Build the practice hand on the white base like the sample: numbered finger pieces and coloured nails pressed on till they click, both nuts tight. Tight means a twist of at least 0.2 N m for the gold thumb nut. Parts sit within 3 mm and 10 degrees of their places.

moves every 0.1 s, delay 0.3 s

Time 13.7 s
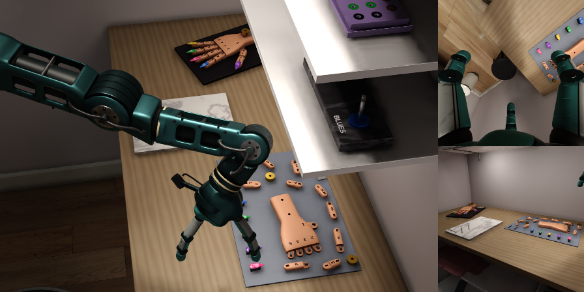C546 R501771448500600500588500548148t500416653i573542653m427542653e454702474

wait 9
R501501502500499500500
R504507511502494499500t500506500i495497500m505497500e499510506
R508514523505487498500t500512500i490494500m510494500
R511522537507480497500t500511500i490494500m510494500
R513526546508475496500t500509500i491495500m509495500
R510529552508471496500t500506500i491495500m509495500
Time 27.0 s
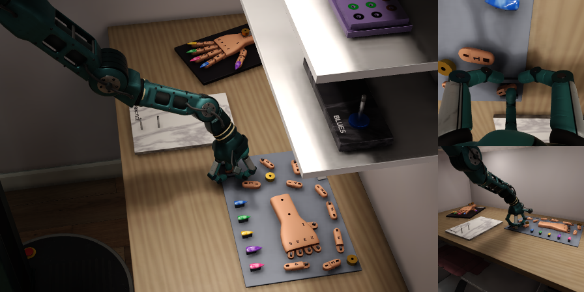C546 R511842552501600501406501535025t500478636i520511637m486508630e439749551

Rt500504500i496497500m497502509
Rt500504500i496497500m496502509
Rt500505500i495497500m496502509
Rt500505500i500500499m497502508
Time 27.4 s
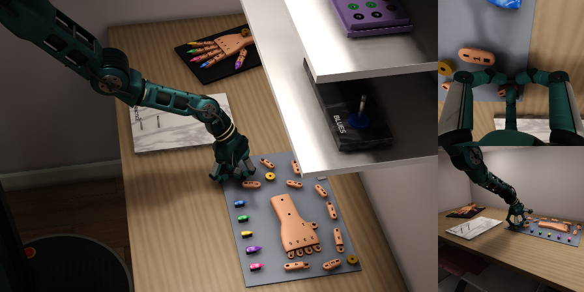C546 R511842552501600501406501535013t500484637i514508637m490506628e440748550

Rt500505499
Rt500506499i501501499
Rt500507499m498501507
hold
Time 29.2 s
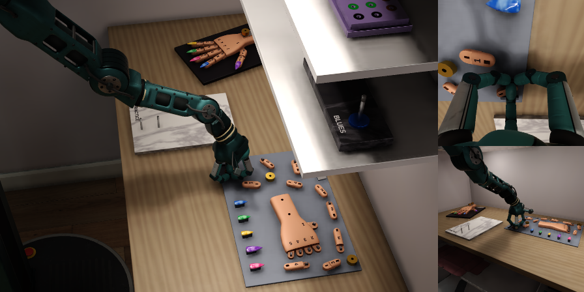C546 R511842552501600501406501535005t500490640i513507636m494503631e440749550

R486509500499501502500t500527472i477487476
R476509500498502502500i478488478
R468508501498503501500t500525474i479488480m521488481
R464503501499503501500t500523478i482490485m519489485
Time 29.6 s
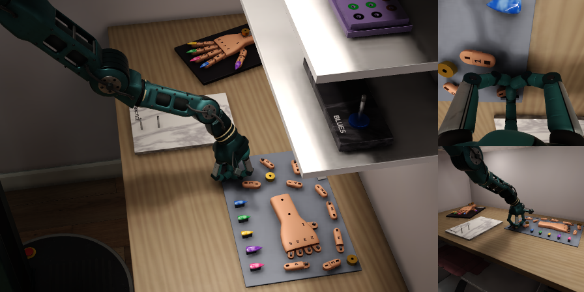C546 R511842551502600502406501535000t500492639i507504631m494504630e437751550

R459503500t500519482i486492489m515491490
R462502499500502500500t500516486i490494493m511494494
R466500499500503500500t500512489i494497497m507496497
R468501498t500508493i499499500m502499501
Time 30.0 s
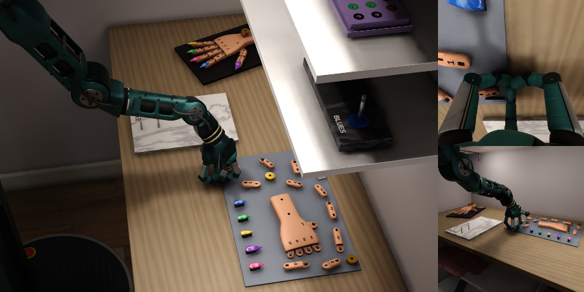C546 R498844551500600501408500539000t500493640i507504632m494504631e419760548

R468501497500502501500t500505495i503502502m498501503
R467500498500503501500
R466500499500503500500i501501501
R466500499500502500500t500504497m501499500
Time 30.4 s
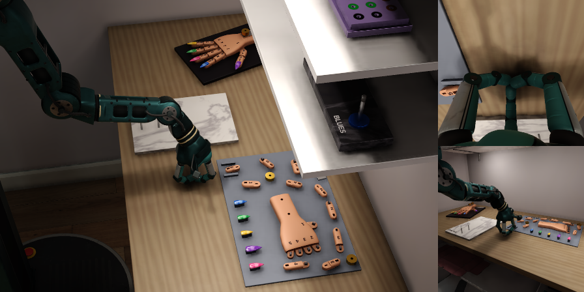C546 R483844551500600500409500542000t500492640i507504633m493504633e403765546

R467501498500502500500
R468501498500503500500
R467501498500503501500
R468500499500502501500
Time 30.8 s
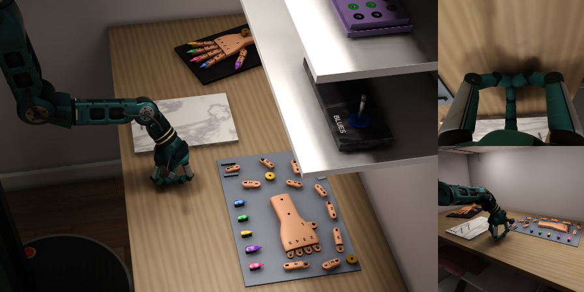C546 R468844550500600500411500545001t500494637i509505634m491505635e389767544

R472500499500502500500
R477500499
R487501500
hold
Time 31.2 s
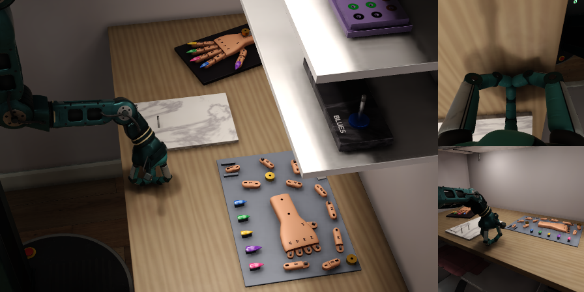C546 R454844550500600500413500549001t500494637i509505634m491505635e377766541

Rt500498499i502501501m498501501
R501500500t500490500i507504502m493504502
Rt500484499i509505502m490506502
Ri508505501m491505501
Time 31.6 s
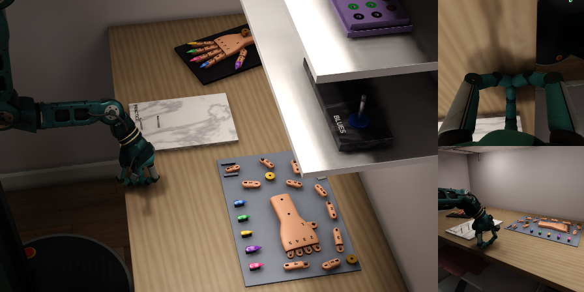C546 R449844549500600500413500549001t500494637i509505634m491505635e374766539

hold
hold
hold
hold
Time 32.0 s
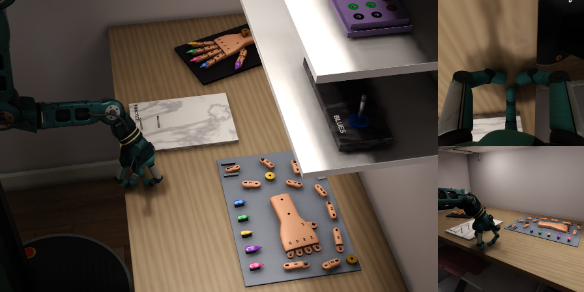C546 R449844549500600500413500549025t500479637i518510636m482510636e374766540

hold
R500494500
R500488500
R499485500
R501486500
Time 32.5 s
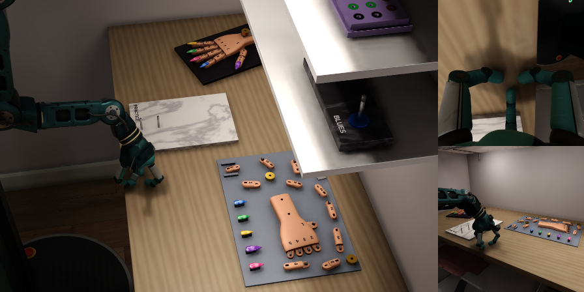C546 R450844549500600500413500549028t500478636i519511636m481511637e374766539

R511491500
R524496501500499500500
R538498502500497500500
R549499503500496500500
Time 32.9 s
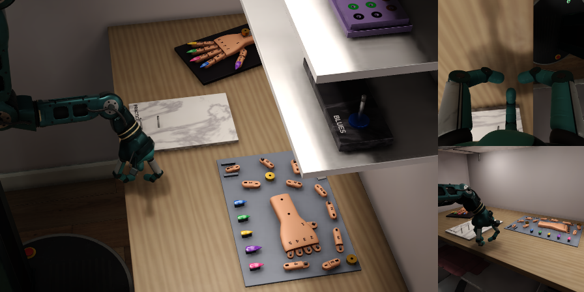C546 R450838550500600501413500549028t500478636i519511636m481511637e373765539

R555500503500496500500
R557500503500496500500
R557500503500496500500
R557499503500496500500
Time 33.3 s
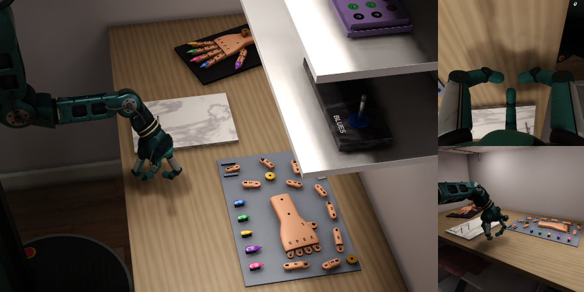C546 R465837550500600501411500546028t500478636i519511636m481511637e386767543

R556499504500496499500
R553499503499496499500
R542500502499497500500
R530500502500498500500
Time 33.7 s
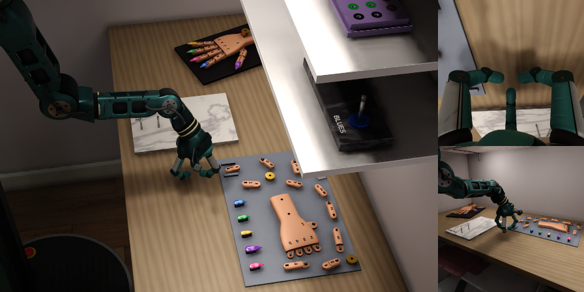C546 R493837551499600501408499540028t500478636i519511636m481511637e417761548

R515500501
hold
hold
hold
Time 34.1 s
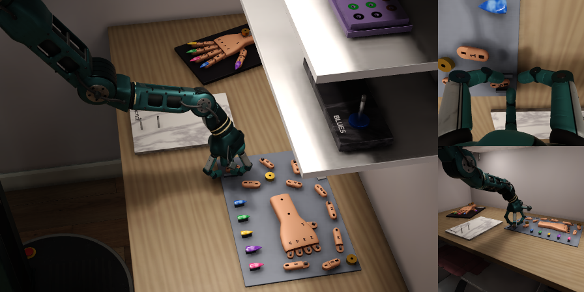C546 R510837552499600500407499536028t500478636i519511636m481511637e434753550

hold
hold
R500509500
R500516500500499499500
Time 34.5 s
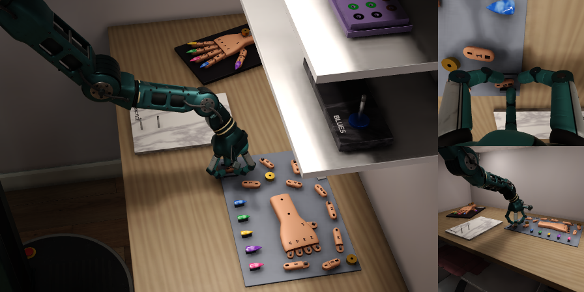C546 R510837552500600500407500536028t500478636i519511636m481511637e434753550

R500515501
R500511501
R500510500
R502509499t500504500i498499500
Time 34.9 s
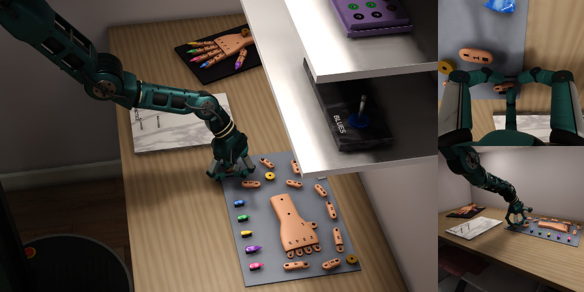C546 R510840552500600500406500535028t500478636i519511636m481511636e436751550

Rt500506500i496498500m500500505
Rm498501507
Rt500505499i496498500m498501507
Rt500505499i496498500
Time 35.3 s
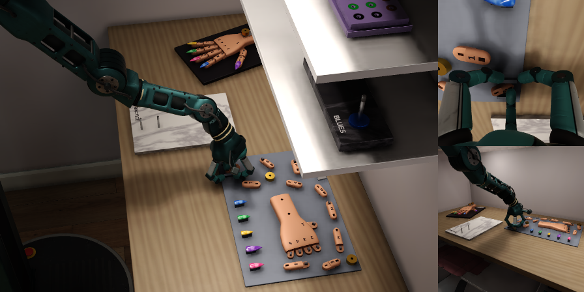C546 R509843553501600501406501535025t500479637i519511636m484509630e439749551

Rt500506499i496498500
Ri498499500m494503507
Rt500506499i500500499
Rt500507498i500500499
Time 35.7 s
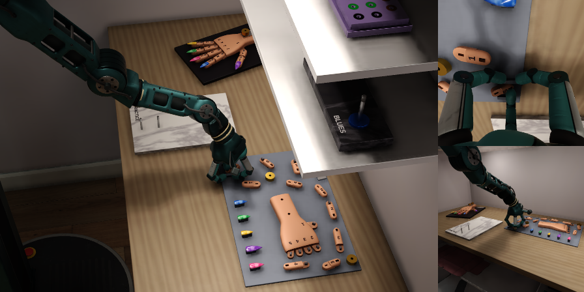C546 R510843552502600501406501534019t500483638i514508637m483510630e439749550

Rm494503507
Rt500506498m494503507
Rt500507498
Rm494503507
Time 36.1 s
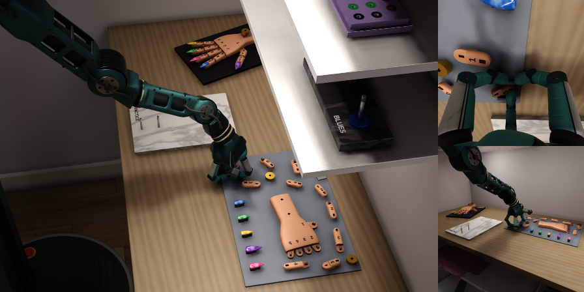C546 R510843552502600501406501534018t500487638i514508636m481511630e439749550

Rt500507498
Rt500506495i494497497m500500505
Rt500515487i482490486m511493498
Rt500522478i474485474m521488489
Rt500525475i477487475m524486485
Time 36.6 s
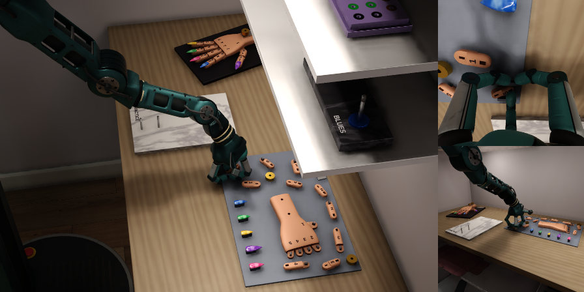C546 R510843552502600501406501534016t500490639i513508636m480512629e439749550

Rt500522480i479488479m515491491
Rt500521482i477487475m512493496
Rt500522482i476486474m506496503
Rt500521482i475485474m503498505
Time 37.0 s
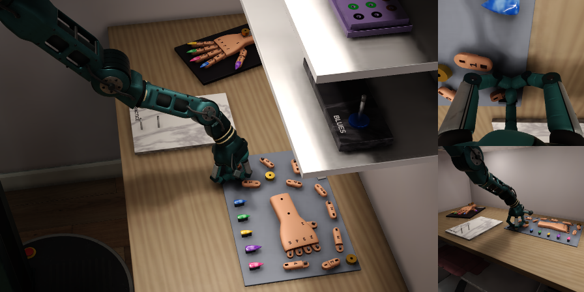C546 R511844551501600501406500535000t500496634i507504632m494503621e439749550

Rt500521481i474485472m502499504
Rt500521479i473484470m503498502
Ri472484469m503498501
Rt500518482i475486474m500500504
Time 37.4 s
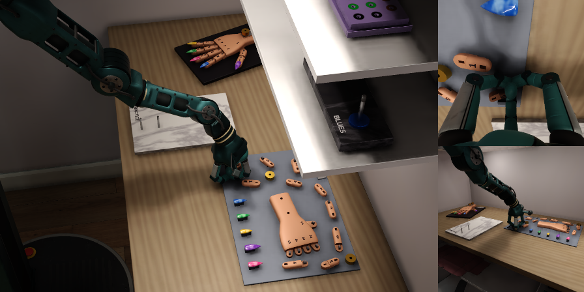C546 R510844552501600500406500535000t500497635i507504635m504498620e440749551

Rt500514485i479488479m496503506
Rt500511489i483490485m492505509
Rt500507492i487493490m489507511
Rt500505494i491495492m487508512
R500499500t500499496i497498495m485509513
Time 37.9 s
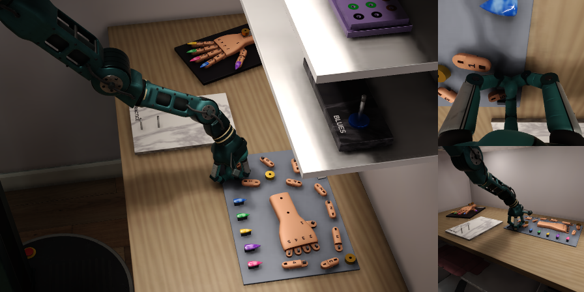C546 R510844552501600500406500535000t500497636i506504635m505497620e440749551

Rt500487499i508505499m481511514
R501499500t500480500i515509501m481511514
Rt500483500i514508501m483510512
R500502500t500491501m486508508
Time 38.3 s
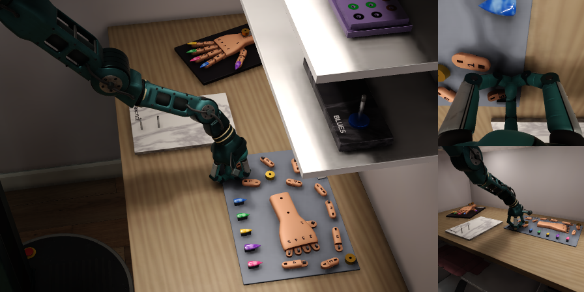C546 R510844552501600500406500535000t500493637i508504636m499501624e439749551

R499505500t500498500i503502501m487507507
Rt500494500i498499500m499501505
R498505501t500495500
Rt500502500i497498500
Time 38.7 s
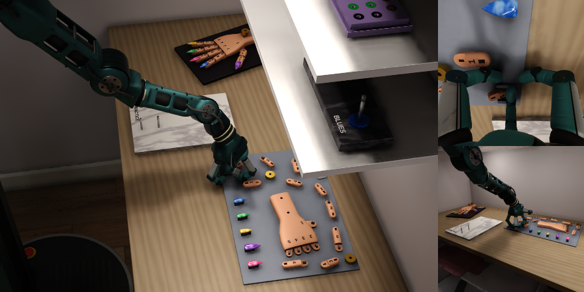C546 R510843552501600500406501535028t500475637i522513636m486508632e440748551

Rt500499500i497498500m500500505
Rt500499500i497498500
Rt500502500i496498500m500500505
Rt500500499i496498500
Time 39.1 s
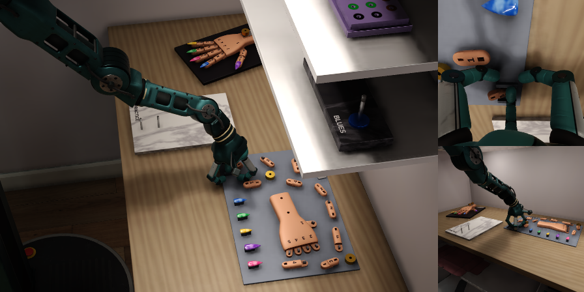C546 R510843553501600501406501535026t500473637i519511637m488507631e440748551

Rt500501500i496497500
Rt500503500i496497500m500500505
Rt500499501i496497500
Rt500499500i496497500m500500505
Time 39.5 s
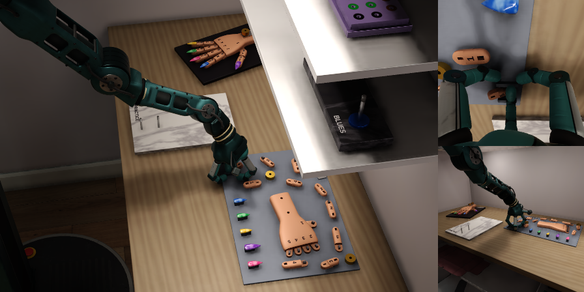C546 R510843553501600501406501535022t500472636i515509637m490506632e440748551

Rt500504500i495497500m500500505
Rt500499500i495497500
Ri495497500m500500505
Rt500502500i496498500
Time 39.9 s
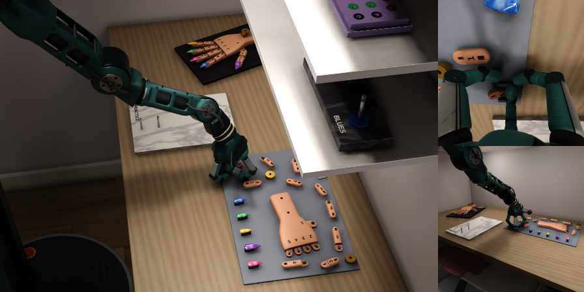C546 R510843553501600501406501535017t500472637i510506637m491505632e440748551

Rt500498500m500500504
Rm501500504
Rt500500499
Rt500499500
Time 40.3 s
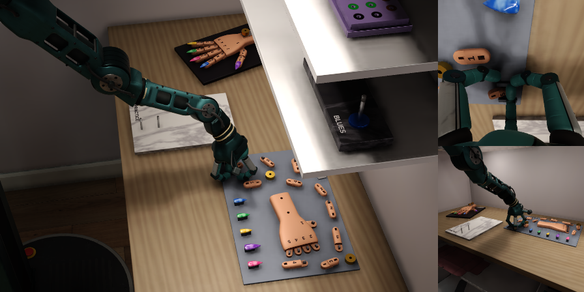C546 R510843553501600501406501535012t500474637i507504638m492505633e440748551

hold
Rm497502503
Rt500499500
hold
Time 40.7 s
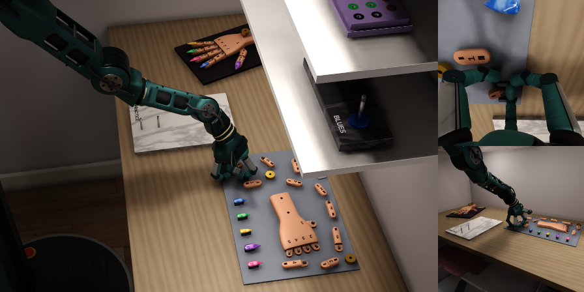C546 R511843553501600501406501535013t500472636i506504638m492505633e440748551

Rt500497501i496497496m499501502
Rt500506497i486492487m509495496
Rt500516491i478487475m518490486
Rt500523485i473485465m524486477
Rt500516490i474485467
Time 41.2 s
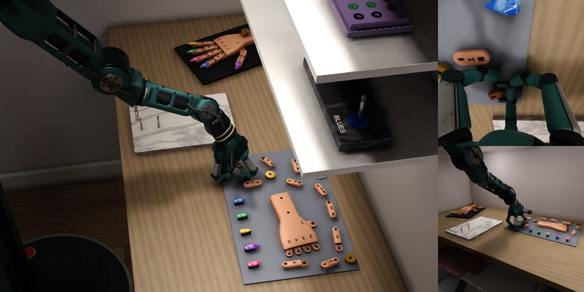C546 R511843553501600501406501535014t500470637i505503637m491505632e440748551

Rt500511495i478487473m529483475
Rt500506498i481489478m526485479
Rt500503500i484491483m523487484
Rt500501500i488493487m520489487
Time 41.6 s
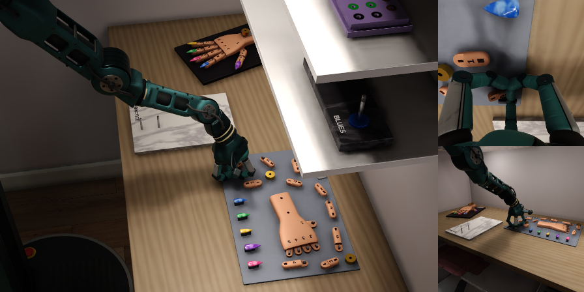C546 R511843552501600501406501535000t500487628i500500632m491505631e440748551

Rt500498502i492496492m515491492
Rt500494503i497498496m510494496
Rt500491505i503501500m505497501
Rt500495503i499499497m507496498
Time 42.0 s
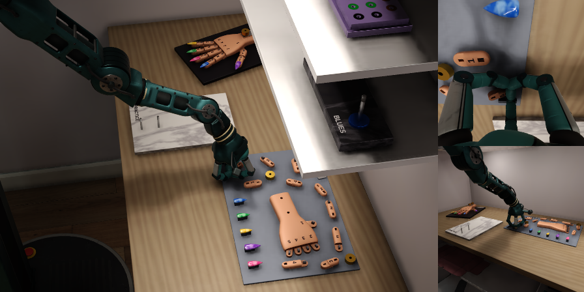C546 R511843552501600501406501535000t500487630i500500633m491505633e440748551

Rt500501504i506503503m494504504
Rt500505502m496502504
Rt500506502m495503504
Rt500506500m495503504
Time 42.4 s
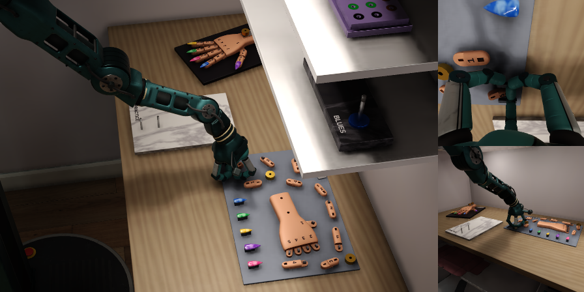C546 R511843552501600501406501535006t500480634i504502633m492504633e440748551

Rt500506500i500500501m495503505
Rt500505500i499499500m496502505
Rt500505500i502501500m492505506
Rt500505500m493504506
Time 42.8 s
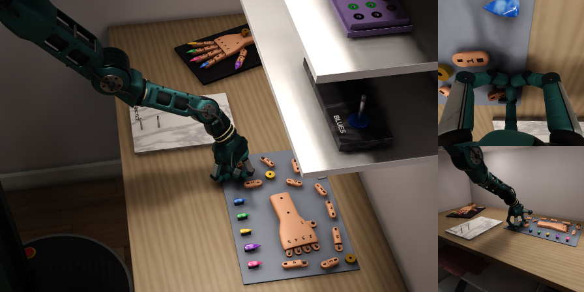C546 R511843552501600501406501535004t500487636i508504636m492505631e440748551

Rt500503498i497498497m497502504
Rt500511490i484491486m509495495
Rt500508493i487492490m506496498
Rt500504497i494496496m501499502
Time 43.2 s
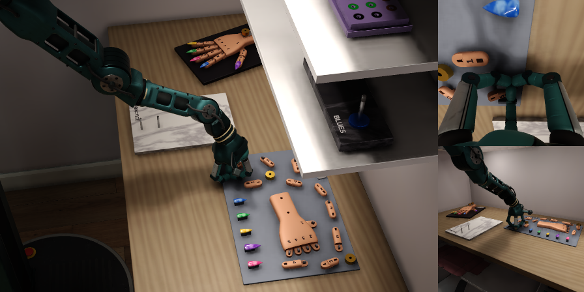C546 R511843552501600500406501535002t500493637i509505636m491505631e440748551

Rt500499500i499500500m496502505
hold
hold
Rm497502504
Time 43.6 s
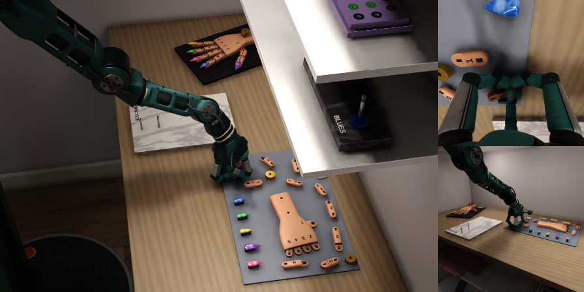C546 R511844552501600500406501535000t500493635i507504635m492505631e440748551

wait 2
R488505499500501501500
R478505499500502501500m498501504
R469504498499502501500
R464504497499502501500
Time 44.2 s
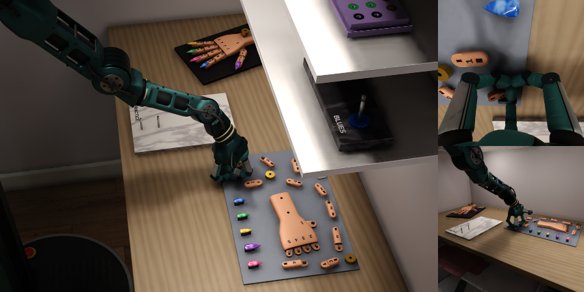C546 R510843552501600501406501535001t500492636i507504635m491505631e438750550

R465502498500502500500
R466501499500503500500t500504497i494497496m504498498
R466500498t500501499i498499499m500500501
R467500498500502500500t500503501i498499501m502499502
